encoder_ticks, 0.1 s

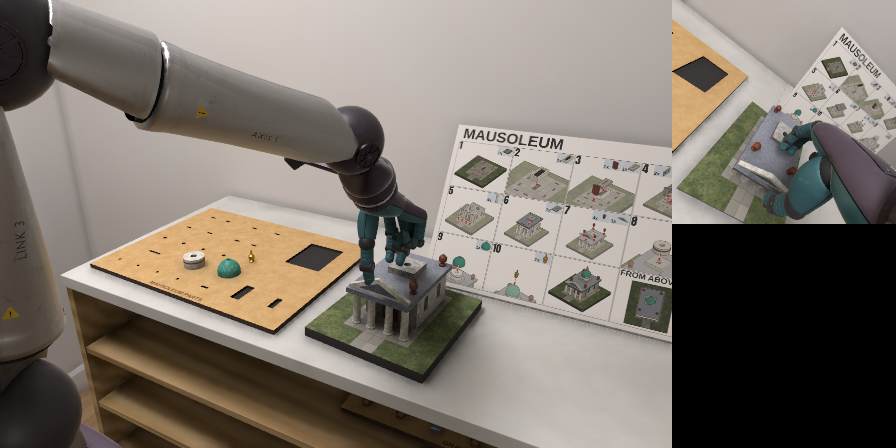R joints 67 11 43 103 9 36 -29, 501 -176 129, -2 -2 -100, 100 -7 -2, 60, tips 16 10 124, 23 84 125, 6 85 126, -10 40 66, -21 39 60. Torso joints 521. Base. Camera -121 -458 486, 79 46 -40, 50 -86 0
2810,2169,2539,3218,2148,2455,1722,60,16,10,124,23,84,125,6,85,126,-10,40,66,-21,39,60,521,0,0,2048

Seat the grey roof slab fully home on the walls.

2721,2239,2505,3111,2056,2489,1818,59,16,10,124,24,84,125,7,84,125,-10,40,66,-21,39,59,521,0,0,2048
